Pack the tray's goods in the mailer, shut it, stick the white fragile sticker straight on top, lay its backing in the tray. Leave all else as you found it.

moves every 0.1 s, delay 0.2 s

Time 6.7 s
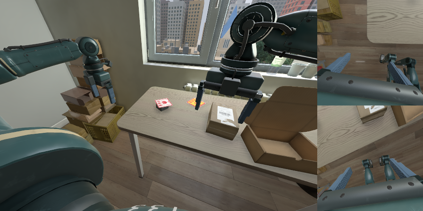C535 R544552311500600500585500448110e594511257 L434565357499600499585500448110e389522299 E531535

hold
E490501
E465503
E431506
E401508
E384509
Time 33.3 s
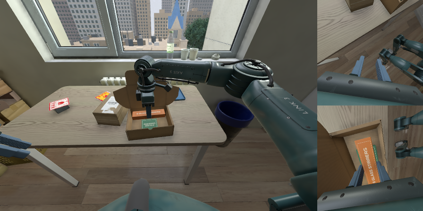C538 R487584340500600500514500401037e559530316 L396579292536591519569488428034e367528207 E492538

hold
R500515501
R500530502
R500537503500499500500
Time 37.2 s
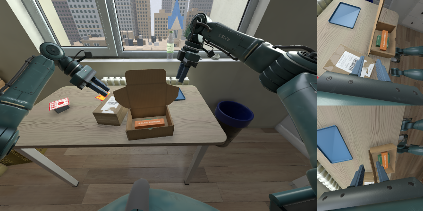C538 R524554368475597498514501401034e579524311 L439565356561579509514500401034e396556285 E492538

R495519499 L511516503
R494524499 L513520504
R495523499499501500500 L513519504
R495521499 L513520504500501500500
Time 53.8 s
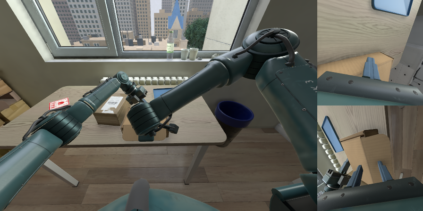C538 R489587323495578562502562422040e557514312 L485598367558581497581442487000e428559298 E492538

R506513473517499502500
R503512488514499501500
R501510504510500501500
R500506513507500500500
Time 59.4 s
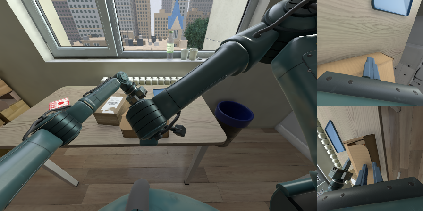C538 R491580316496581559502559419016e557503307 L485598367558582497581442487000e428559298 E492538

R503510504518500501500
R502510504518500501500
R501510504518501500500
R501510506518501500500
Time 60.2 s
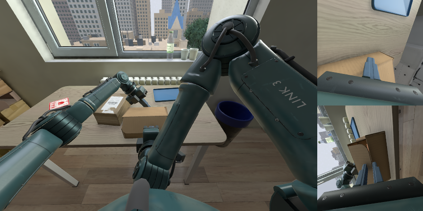C538 R492587319494542591501591458016e532510307 L485598367558582497581442487000e428559298 E492538

R500495517506500500500e498496497
R500492517
R500492516
R500495516495501500500
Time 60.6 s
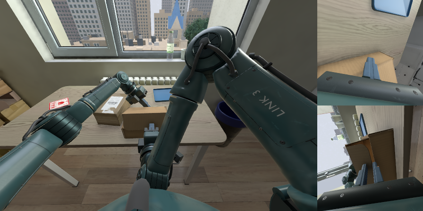C538 R492587324494527596501596473017e526513306 L485598367558582497581442487000e428559298 E492538

R500497516491501500500
R500498511
R500499505497500501500
hold
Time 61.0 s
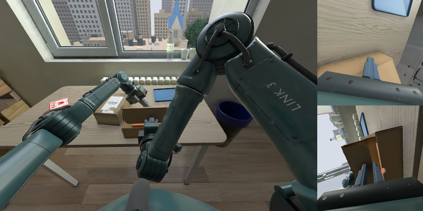C538 R492585330494532595501595468015e532508306 L485598367558582497581442487000e428559298 E492538

R500500501499500500500
R500501501498500499486
R500503502492500499500
R500505503486500499500
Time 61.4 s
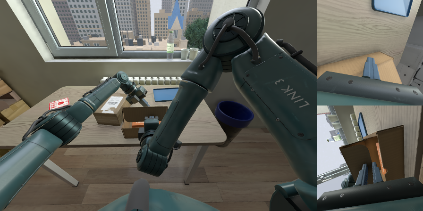C538 R492584331494534594500594466015e534507306 L485598367558582497581442487000e428559298 E492538

R499505503483499499500
R499506502483499499500
R499505502483499499500e524492500
R499505501482499499500
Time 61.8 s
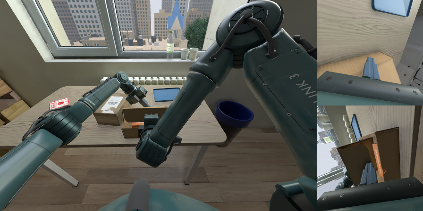C538 R492586331494548587502588452000e541505307 L485598367558582497581442487000e428559298 E492538

R499505500482500499500
R499505499482500499500
R499504499482499500500
R499503499484499500500
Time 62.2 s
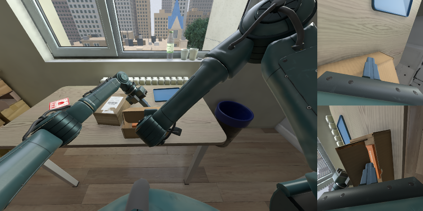C538 R492588331495566575504575434000e550503307 L485598367558582497581442487000e428559298 E492538

R499502500490500500500
hold
hold
hold
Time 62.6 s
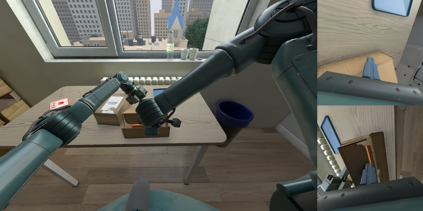C538 R492590331496582557504558418000e556503308 L485598367558582497581442487000e428559298 E492538

R499502500494499501500
R499503500488499500500
R499504501486500500500
R499504500486500500500e507505502
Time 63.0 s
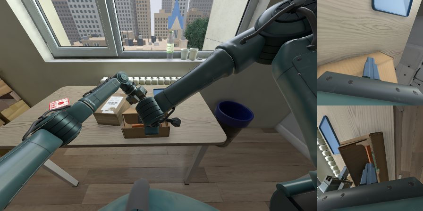C538 R492590331496584555505555416000e557504308 L485598367558582497581442487000e428559298 E492538

R498503500486500500500
R498502500487499500500
R498501501492499501500
R499500501
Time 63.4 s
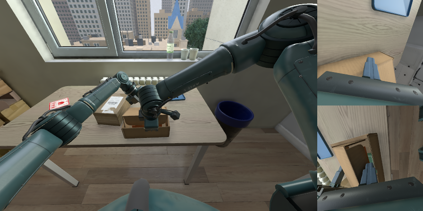C538 R492592330497593537505537407000e560506309 L485598367558582497581442487000e428559298 E492538

hold
hold
R499499499498500501500
R500498497497500500500
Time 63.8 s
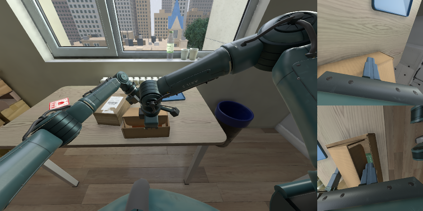C538 R492592330497595530505530405000e562508310 L485598367558582497581442487000e428559298 E492538

R500498494497500500500
R500498491497500500500
R500498488
R500499489498500501500
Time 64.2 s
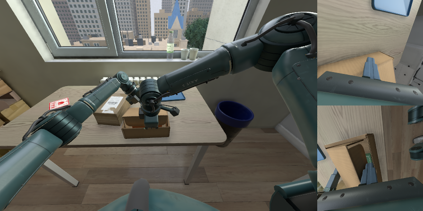C538 R492592329497596527505527404000e562508310 L485598367558582497581442487000e428559298 E492538

R500500494
R500500498499500500500
hold
hold
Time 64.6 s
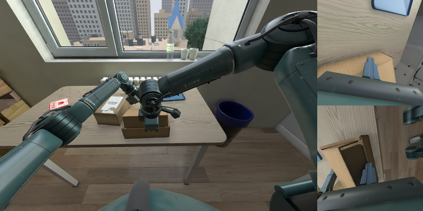C538 R492592325496597524505525403000e563508309 L486598367558581497581442487000e428559298 E492538

hold
hold
hold
R500500499
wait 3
